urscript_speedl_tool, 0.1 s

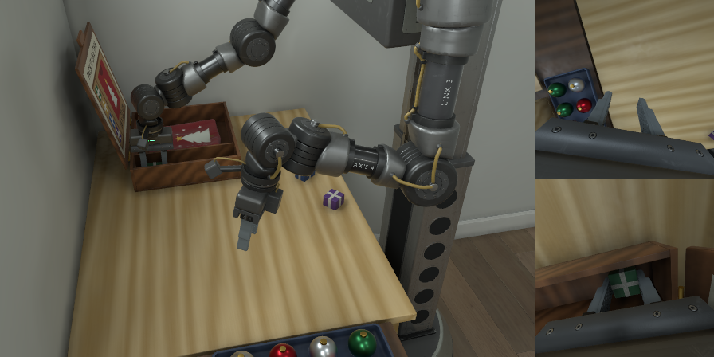R -334 812 1189, -5 100 -1, -98 -5 -20, 42. L -53 657 733, -20 98 -5, 27 10 96, 44. Base. Camera 1610, -1 58 81, 100 2 0

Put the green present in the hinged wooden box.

speedl(in_tool([0.000, 0.000, 0.000, 0.00, 0.00, 0.00]), a=5) # right
rq_move(165) # right
speedl(in_tool([0.000, 0.000, 0.000, 0.00, 0.00, 0.00]), a=5) # left
rq_move(152) # left
set_base([0.000, 0.000, 0.00])
